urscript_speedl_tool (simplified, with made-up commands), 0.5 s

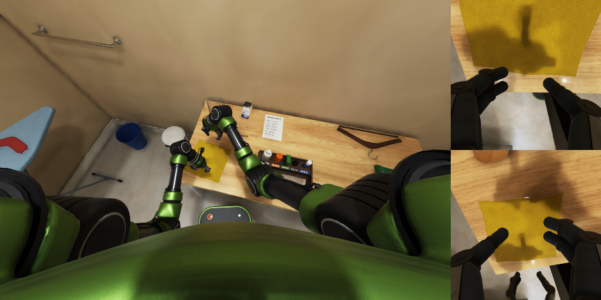R -74 777 477, 4 100 -1, 94 -4 -33, 50, tips 0 -34 146, 12 33 147, -12 33 147. L -147 847 288, -3 100 1, 94 4 -33, 50, tips 0 34 146, 12 -33 147, -12 -33 147. Base. Camera 942, 0 90 44, 100 0 0

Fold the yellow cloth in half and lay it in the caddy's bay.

right: speedl(in_tool([-0.002, -0.009, 0.188, 0.00, 0.00, 0.02]), a=5)
right: rq_move(154)
right: set_thumb([0.000, 0.000, 0.000])
right: set_index([0.000, 0.000, 0.000])
right: set_middle([0.000, 0.000, 0.000])
left: speedl(in_tool([-0.001, 0.001, 0.142, 0.00, 0.00, 0.02]), a=5)
left: rq_move(154)
left: set_thumb([0.000, 0.000, 0.000])
left: set_index([0.000, 0.000, 0.000])
left: set_middle([0.000, 0.000, 0.000])
set_base([0.000, 0.000, 0.000])
